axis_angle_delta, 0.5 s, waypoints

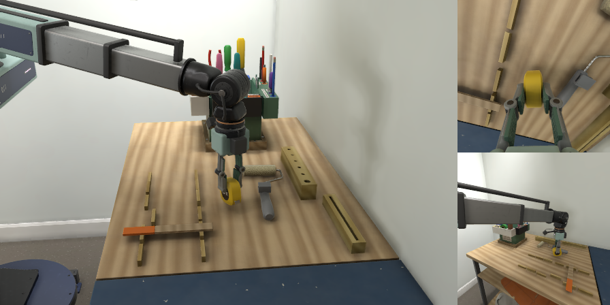R 733 -367 69, 0 0 -100, 91 41 0, 27. Base. Camera 644 -1292 560, 8 91 -41, 100 -9 0

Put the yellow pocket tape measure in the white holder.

position: -3.5 15.8 11.3; rotation: 0.52 0.28 -0.81 9.4; gripper: 0.0
base: 0.0 0.0 0.0
